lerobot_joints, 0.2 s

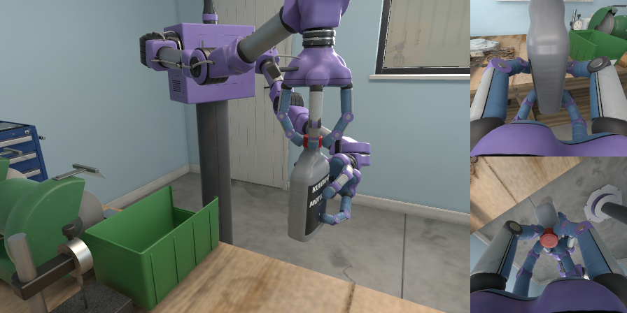R joints 77 -4 36 59 -147 -69, 790 -206 257, 0 0 -100, -68 74 0, 33, tips 0 -26 178, 27 0 179, 1 27 179, -26 0 179. L joints 48 -15 31 94 -71 59, 779 -184 101, 27 -95 -16, -65 -30 70, 75, tips 0 48 178, 47 -3 177, 0 -47 178, -49 0 177. Camera 1202 -677 421, -79 53 -31, 56 83 -3
{"right_j1.pos": 76.6, "right_j2.pos": -4.2, "right_j3.pos": 35.8, "right_j4.pos": 58.6, "right_j5.pos": -147.3, "right_j6.pos": -69.3, "right_grip.pos": 17, "right_thumb_x.pos": 0.0, "right_thumb_y.pos": -25.8, "right_thumb_z.pos": 178.2, "right_index_x.pos": 27.3, "right_index_y.pos": -0.3, "right_index_z.pos": 178.7, "right_middle_x.pos": 0.6, "right_middle_y.pos": 27.2, "right_middle_z.pos": 178.8, "right_ring_x.pos": -25.6, "right_ring_y.pos": -0.3, "right_ring_z.pos": 178.6, "left_j1.pos": 48.2, "left_j2.pos": -15.0, "left_j3.pos": 31.3, "left_j4.pos": 94.1, "left_j5.pos": -70.9, "left_j6.pos": 59.0, "left_grip.pos": 38, "left_thumb_x.pos": 0.0, "left_thumb_y.pos": 47.7, "left_thumb_z.pos": 177.9, "left_index_x.pos": 47.0, "left_index_y.pos": -3.0, "left_index_z.pos": 177.2, "left_middle_x.pos": 0.4, "left_middle_y.pos": -46.9, "left_middle_z.pos": 177.7, "left_ring_x.pos": -48.8, "left_ring_y.pos": 0.5, "left_ring_z.pos": 177.4}

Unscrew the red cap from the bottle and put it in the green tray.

{"right_j1.pos": 76.6, "right_j2.pos": -4.2, "right_j3.pos": 35.8, "right_j4.pos": 58.5, "right_j5.pos": -147.2, "right_j6.pos": -45.4, "right_grip.pos": 9, "right_thumb_x.pos": 0.0, "right_thumb_y.pos": -14.9, "right_thumb_z.pos": 172.8, "right_index_x.pos": 8.8, "right_index_y.pos": 0.7, "right_index_z.pos": 169.7, "right_middle_x.pos": -0.4, "right_middle_y.pos": 8.7, "right_middle_z.pos": 169.8, "right_ring_x.pos": -7.1, "right_ring_y.pos": 0.7, "right_ring_z.pos": 169.6, "left_j1.pos": 47.9, "left_j2.pos": -15.0, "left_j3.pos": 31.7, "left_j4.pos": 94.5, "left_j5.pos": -71.0, "left_j6.pos": 58.8, "left_grip.pos": 31, "left_thumb_x.pos": 0.0, "left_thumb_y.pos": 36.6, "left_thumb_z.pos": 173.7, "left_index_x.pos": 33.9, "left_index_y.pos": 10.5, "left_index_z.pos": 172.7, "left_middle_x.pos": -11.1, "left_middle_y.pos": -29.7, "left_middle_z.pos": 171.6, "left_ring_x.pos": -34.1, "left_ring_y.pos": -11.0, "left_ring_z.pos": 172.4}
